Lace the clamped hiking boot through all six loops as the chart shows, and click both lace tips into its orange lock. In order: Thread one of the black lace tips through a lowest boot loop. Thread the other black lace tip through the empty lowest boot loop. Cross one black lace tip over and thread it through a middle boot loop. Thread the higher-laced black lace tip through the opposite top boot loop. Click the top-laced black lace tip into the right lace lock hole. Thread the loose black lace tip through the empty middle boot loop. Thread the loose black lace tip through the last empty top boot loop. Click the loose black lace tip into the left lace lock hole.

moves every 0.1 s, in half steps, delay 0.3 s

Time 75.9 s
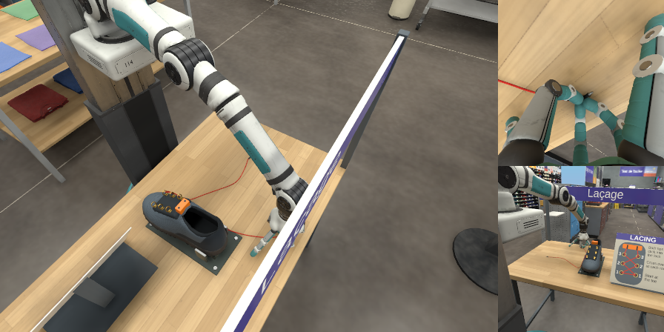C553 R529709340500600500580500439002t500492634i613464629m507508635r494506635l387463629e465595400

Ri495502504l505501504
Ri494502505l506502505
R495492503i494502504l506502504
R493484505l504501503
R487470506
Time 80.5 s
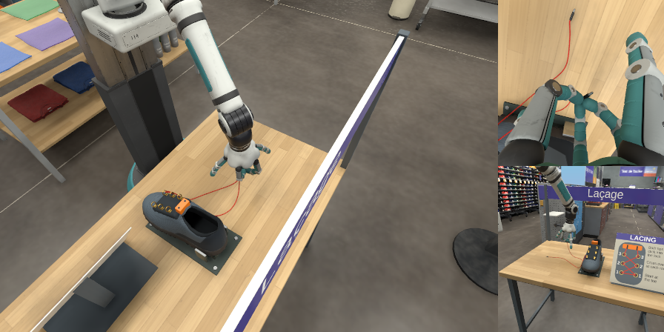C553 R497678382509599513534509406001t500492634i598468641m507507634r494505635l402468640e446545432

R439480503523572497500
R441482503525572498500
R441482503525572498500
R441482503527572498500
R441482503527570498500
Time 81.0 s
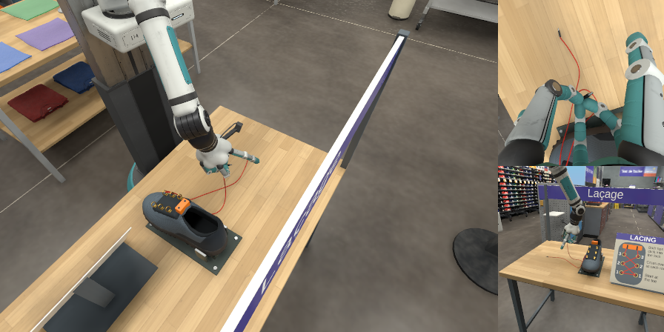C553 R481673383525594522468529410001t500492634i598468641m507507634r494505635l402468640e433537429

R443482503527570498500
R443480505527570498500
R443482505529570496500
R443482505529570496500
R443482505529568496500
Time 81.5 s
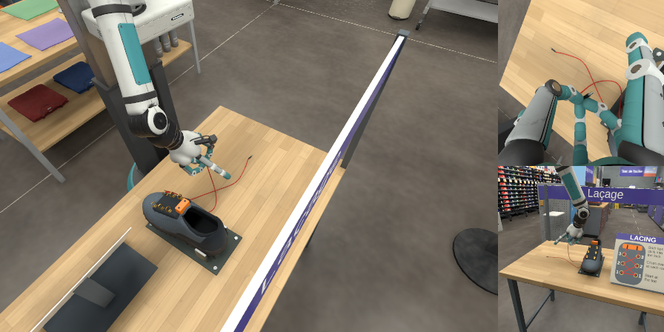C553 R466668383542588521422547459001t500492634i598468641m507507634r494505635l402468640e420531427

R443482505529568496500
R443484505531570495500
R447484500531570493500
R453488491530568492500
R462496472530568492500
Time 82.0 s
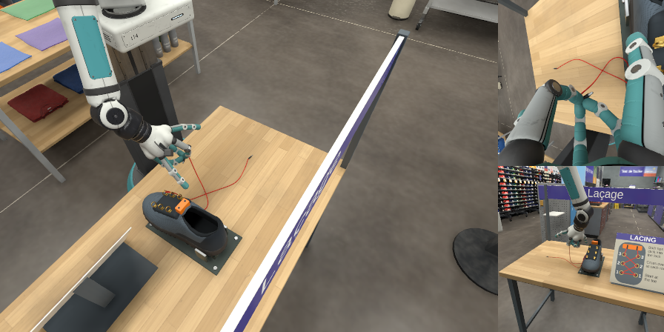C553 R452664383555582513417552521001t500492634i598468641m507507634r494505635l402468640e407525428

R470506457530568489500
R476512446528568486500
R479512440529568484500
R481514438529568482500
R481518438529568482500
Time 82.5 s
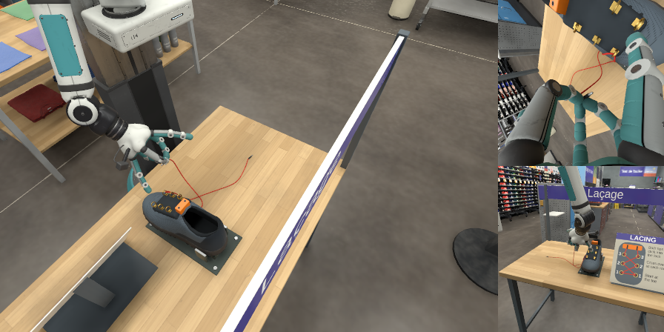C553 R440662377565576495461539583001t500492634i598468641m507507634r494505635l402468640e398524428

R483520443527562482500
R488520449523554481500
R492520458519544485500
R497518469514534488500
R503520478507520493500
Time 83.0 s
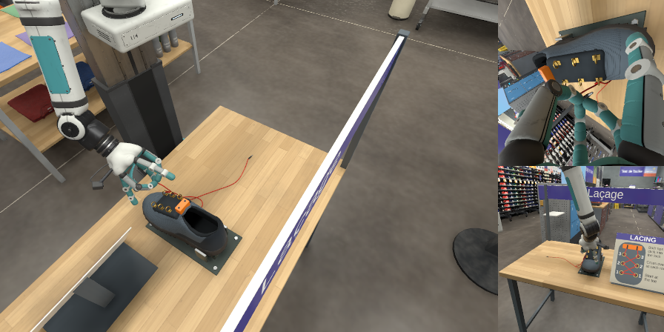C553 R435666360567570473523514596001t500492634i598468641m507507634r494505634l402468640e394532423

R508524487503508496500
R509522493
R509516497
R506508501
R502500502500502500500
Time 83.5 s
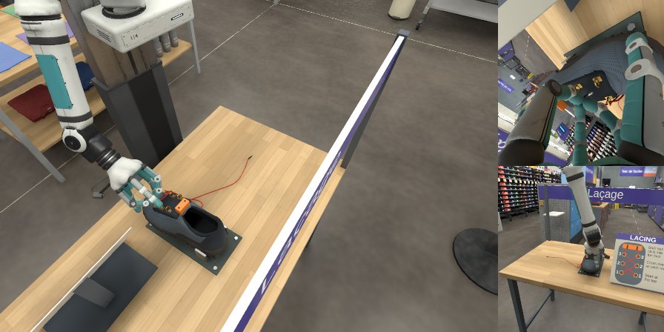C553 R435673351565567464548499587001t500492634i598468641m507507634r494505634l402468640e394539418

hold
hold
hold
hold
hold
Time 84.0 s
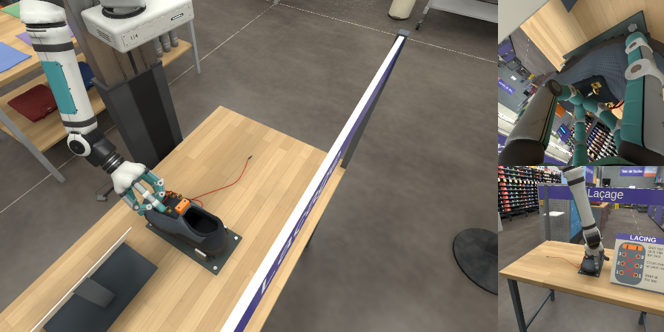C553 R436675350565567464549499587001t500492634i598468641m507507634r494505634l402468640e395541417

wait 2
R501498504498500500500
R501500504496498501500
R501500504494496501500
R501502504492494501500
R501504504488492500500
R501504504488492502500
R499504506492494501500
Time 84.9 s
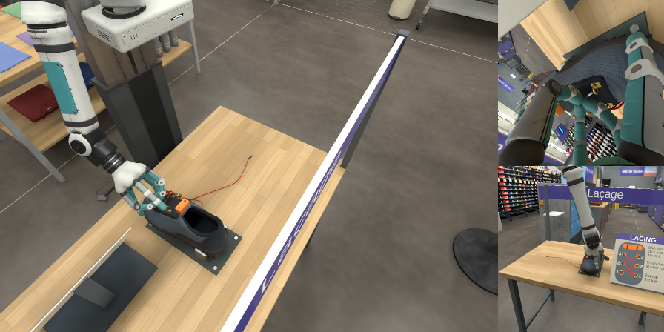C553 R436676351565566463547503588001t500492634i598468641m507507634r494505634l402468640e395542417

R495504505
R491504505
R493502503502502498500
R496502501506506499500
R496500501510510498500
